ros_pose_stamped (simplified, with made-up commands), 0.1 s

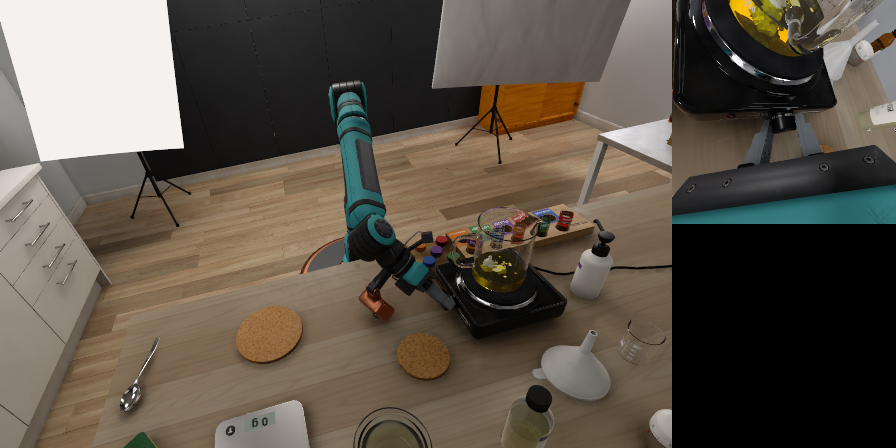R 681 0 949, 51 56 -65, 81 -5 59, 31. Base. Camera 1166 -327 1603, -79 17 -59, 28 95 -12
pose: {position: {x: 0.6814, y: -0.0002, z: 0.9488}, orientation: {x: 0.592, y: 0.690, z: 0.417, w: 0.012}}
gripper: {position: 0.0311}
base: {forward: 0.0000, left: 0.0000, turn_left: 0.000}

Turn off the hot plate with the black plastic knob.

pose: {position: {x: 0.6813, y: -0.0004, z: 0.9487}, orientation: {x: 0.591, y: 0.691, z: 0.417, w: 0.011}}
gripper: {position: 0.0001}
base: {forward: 0.0000, left: 0.0001, turn_left: 0.000}
